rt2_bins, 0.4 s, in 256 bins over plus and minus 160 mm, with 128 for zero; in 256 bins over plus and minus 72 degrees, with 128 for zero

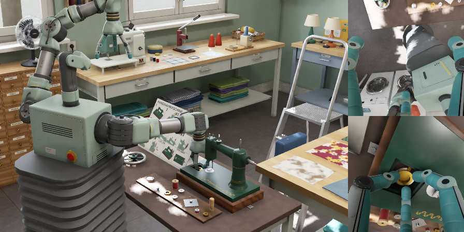R 609 -294 67, -3 -5 -100, -42 -91 6, 25, tips 0 -20 146, 18 11 145, -18 11 146. L 374 27 664, 0 0 -100, 0 -100 0, 142, tips 0 82 147, 71 -41 147, -71 -41 147. Base. Camera -1290 -1135 1150, 83 43 -36, 46 -89 0

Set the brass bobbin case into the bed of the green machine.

0 123 135 152 128 128 128 187 128 126 128 129 128 129 127 129 128 128 128 128 128 128 128 0 128 128 128 128 128 128 128 128 128 128 128 128
